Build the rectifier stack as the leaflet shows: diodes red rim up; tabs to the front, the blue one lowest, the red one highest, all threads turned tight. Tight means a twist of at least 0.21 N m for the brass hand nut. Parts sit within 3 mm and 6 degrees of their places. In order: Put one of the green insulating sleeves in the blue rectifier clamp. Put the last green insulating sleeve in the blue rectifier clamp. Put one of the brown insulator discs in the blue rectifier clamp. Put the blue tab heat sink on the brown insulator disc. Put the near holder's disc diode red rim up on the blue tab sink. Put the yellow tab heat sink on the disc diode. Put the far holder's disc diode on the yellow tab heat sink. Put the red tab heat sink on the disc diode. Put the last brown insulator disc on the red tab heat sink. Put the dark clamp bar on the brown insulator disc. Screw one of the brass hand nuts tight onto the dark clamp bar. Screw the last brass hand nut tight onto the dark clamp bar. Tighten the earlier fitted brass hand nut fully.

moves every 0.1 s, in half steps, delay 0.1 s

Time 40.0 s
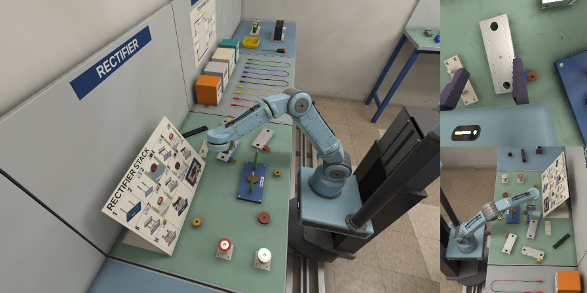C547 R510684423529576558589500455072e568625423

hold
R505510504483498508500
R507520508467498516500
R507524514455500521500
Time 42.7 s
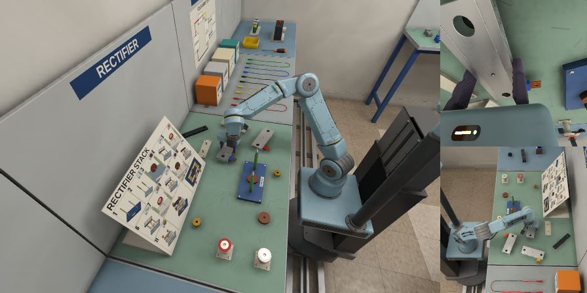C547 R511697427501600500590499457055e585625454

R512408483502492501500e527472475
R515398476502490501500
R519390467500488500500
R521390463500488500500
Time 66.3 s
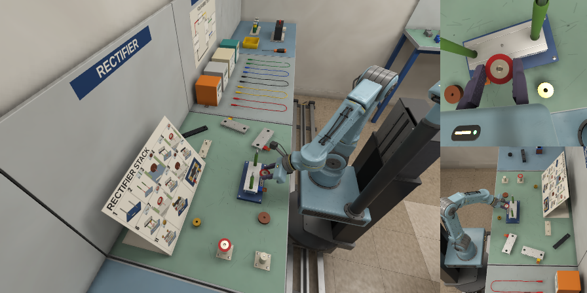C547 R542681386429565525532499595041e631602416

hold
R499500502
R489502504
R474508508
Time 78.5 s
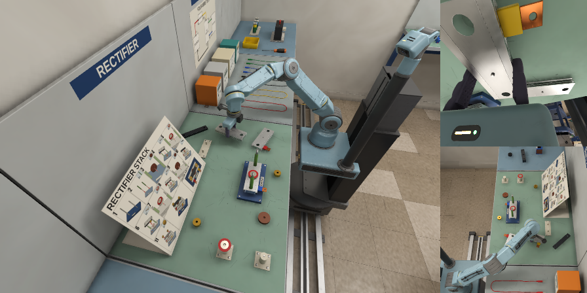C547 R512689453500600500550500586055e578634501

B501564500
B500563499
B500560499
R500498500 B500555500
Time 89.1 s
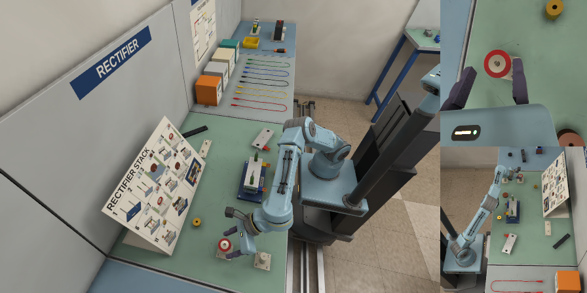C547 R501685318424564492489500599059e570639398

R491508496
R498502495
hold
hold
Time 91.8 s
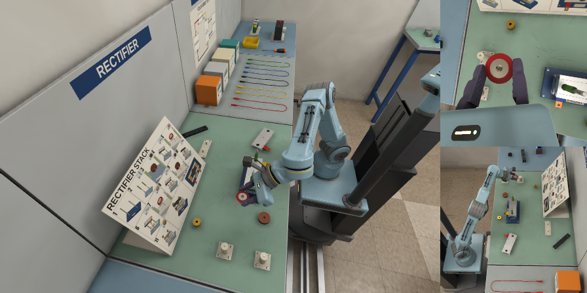C547 R516654346423564495493500600041e589616420

R550486589498504499500e584458562
R549496586e604460543
R549504581501502498500e622462518
R546508578501502498500
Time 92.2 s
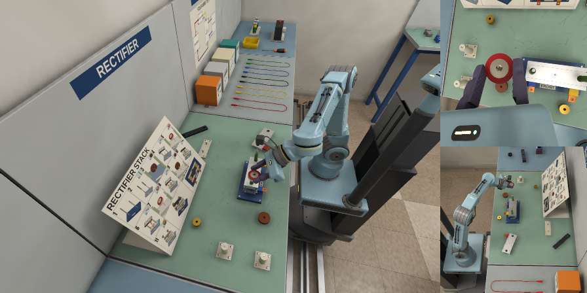C547 R527652365423564495494500600041e608607433

R541514574500504500500
R540528571
R538542566500504500500
R532560554
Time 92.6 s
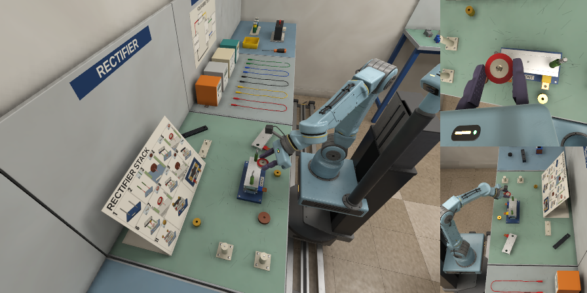C547 R536657381423564497496500600041e637602428

R524574544
R518568532
R512552521501502498500
R507528510
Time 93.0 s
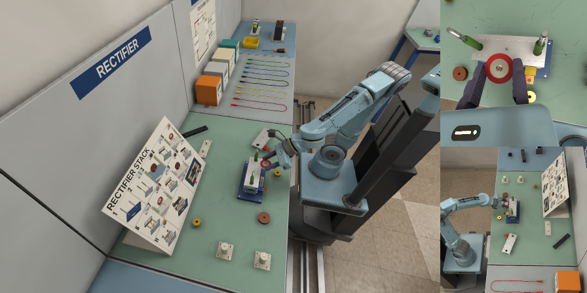C547 R541671390423564498497499600041e646603424

hold
hold
hold
hold
R498500499
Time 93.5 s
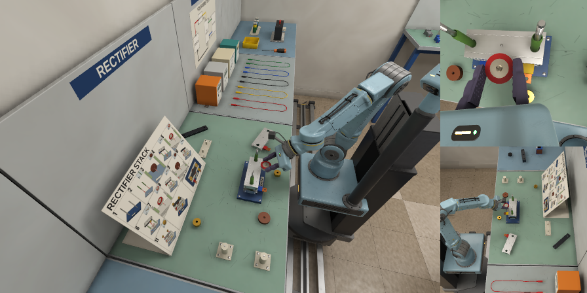C547 R541674390424564499498499600041e645603423

R487502501
R471506500
R463512499
R461512498
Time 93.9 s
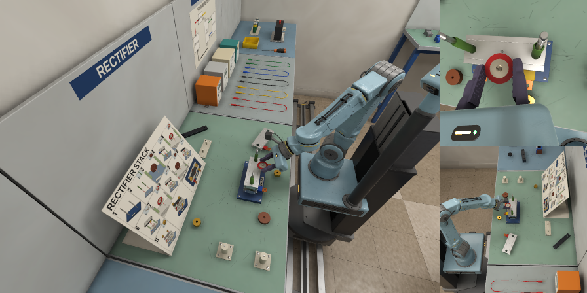C547 R537675390424564499498499600041e641603425

R463510499
R472512498
R484518497
R493518497
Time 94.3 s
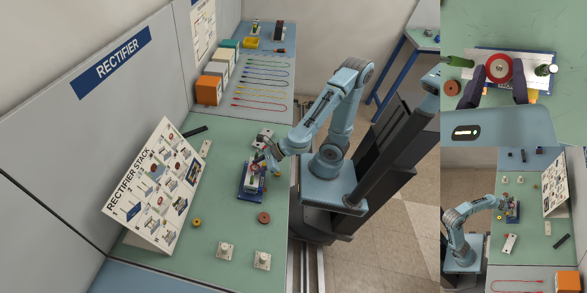C547 R530678390424564499498499600041e622603438

R498516499
hold
R502504501
hold
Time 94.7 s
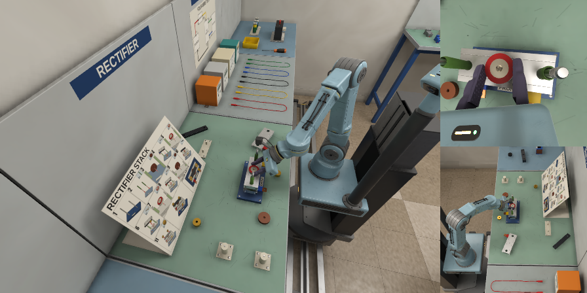C547 R530680390423564499498500600041e617604440

hold
R500500500500500500500
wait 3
R500500500500500500515
hold
hold
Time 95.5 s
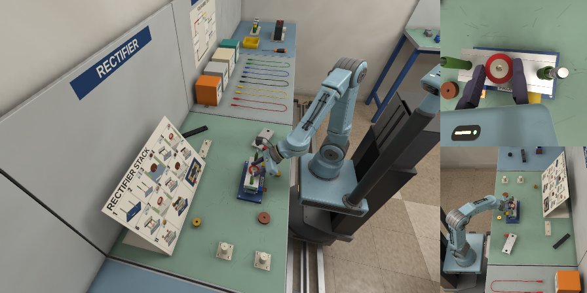C547 R530680390423564499498500600045e618604440

hold
hold
hold
R503498503
R507496508501500498500
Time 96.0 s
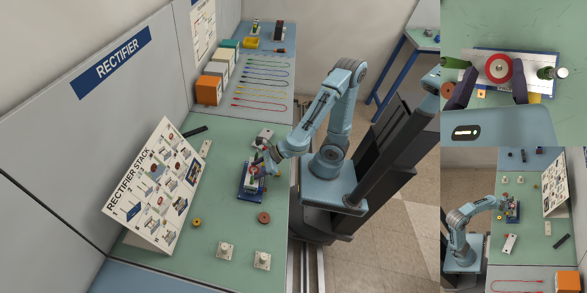C547 R530680390423564499498500600056e618604440

R518486508
R528478506501502498500
R533472504500504500516e604496420
R543468513499518497500e597502432
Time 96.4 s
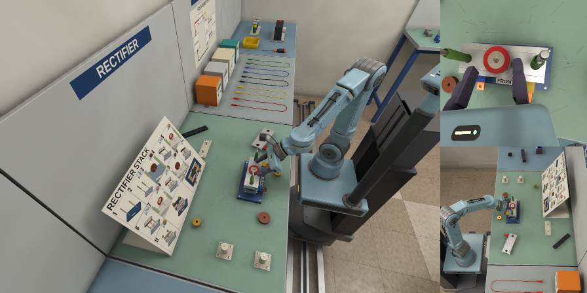C547 R534676391424565500499499600056e629602432

R555464525499536493500e584506461
R560468538498552490500e561508477
R560476551495566487500
R557484563493576486500
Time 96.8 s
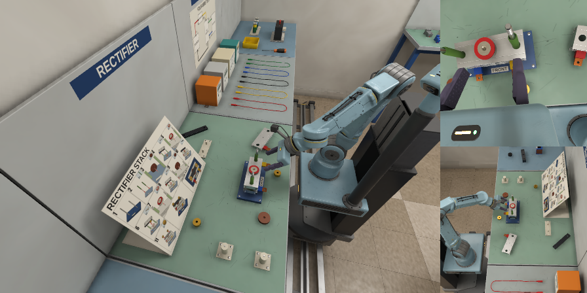C547 R546669397430569520528500596072e648603422

R552490574493582486500
R544494586490586484500
R542500596486592487500e475498488
R532508598485592489500e458496501
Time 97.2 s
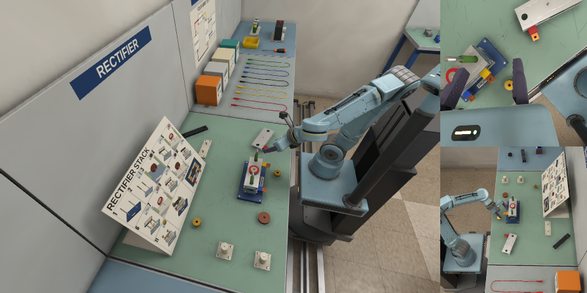C547 R557667414460578549578501563072e650604418

R523516590484590491500e440492521
R511526577485586495500e423490553
R502534569486582498500
R492540556487572501500
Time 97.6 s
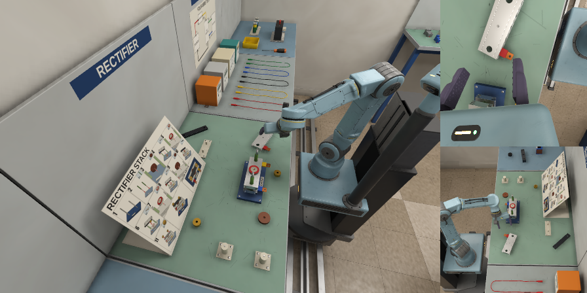C547 R561671432499585552600500502072e639603422

R486544544488564503500e413506610
R482544536489558504500e425512587
R482540529492548503500
R487530523495536502500
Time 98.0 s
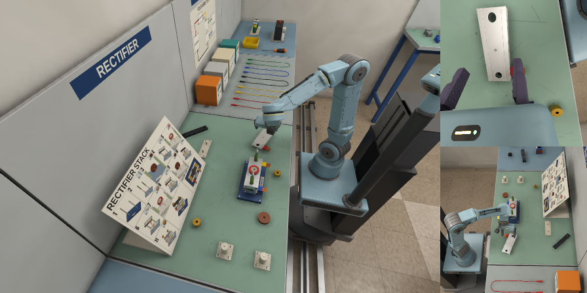C547 R558680441519590540590500456072e621604444

R495514511497518501500
R499504502499506502500
hold
hold
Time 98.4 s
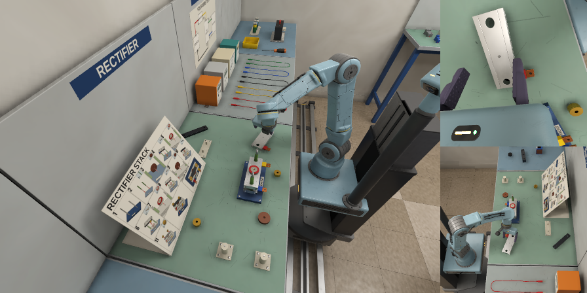C547 R557683443523591535583500445072e616605450

R501514503485498509500
R503530503470498517500
R505540502461500524500
R502544501457500527500
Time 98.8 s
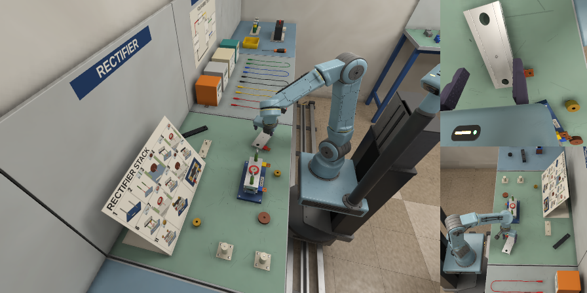C547 R557688444515596522584499446072e620604448

R499542502467500525500
R497542503479502517500
R497536503490500508500
R498530504
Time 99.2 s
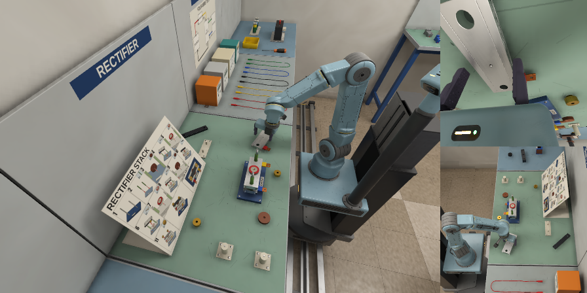C547 R557697444500600501584500445072e626603444

R497520501
R497508503500500500460
R497500503500500500460
R497500501500500500460
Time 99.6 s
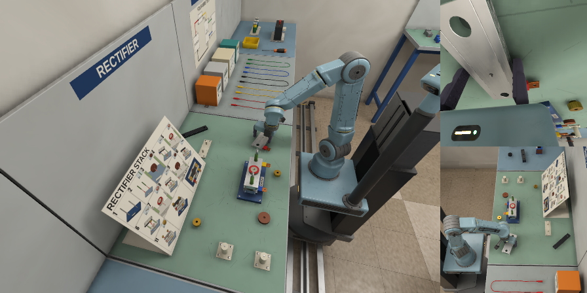C547 R556701445500600500584500446068e624603448

R500500500500500500460
R501500498500500500490
R501500498500500500490
R500500500500500500490
